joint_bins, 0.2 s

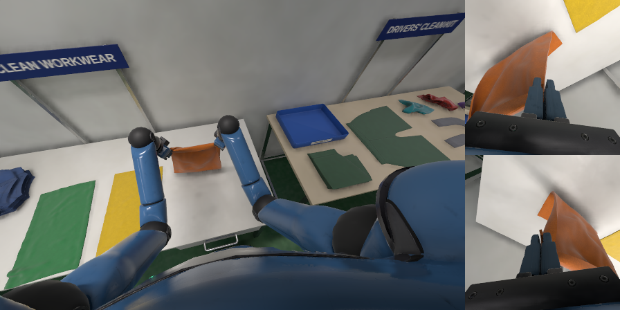R joints -17 22 104 -2 -104 -30, 596 -73 1130, 38 7 -92, -67 71 -22, 6. L joints -1 20 107 4 -106 -43, 598 188 1129, 37 -8 -93, 68 70 21, 8. Torso joints 836. Base. Head -12 55. Camera 103 -15 1751, 56 -12 -82, -21 -98 0

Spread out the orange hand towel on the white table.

125 112 137 129 128 130 17 127 111 138 127 129 126 22 128 128 128 128 128 128
